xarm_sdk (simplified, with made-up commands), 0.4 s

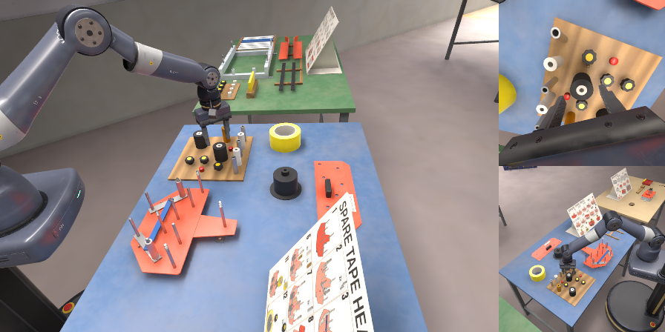R 568 318 87, 1 0 -100, -94 -35 0, 64. Base. Camera 625 -569 625, 4 79 -61, 99 -12 -9
arm.set_servo_cartesian([568.5, 317.8, 87.4, -179.8, -0.2, -69.7])
arm.set_gripper_position(497)
base.move(0.0, 0.0, 0.0)

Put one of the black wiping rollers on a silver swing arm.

arm.set_servo_cartesian([569.0, 316.4, 56.0, -179.8, -0.2, -69.8])
base.move(-0.2, -0.2, 0.0)
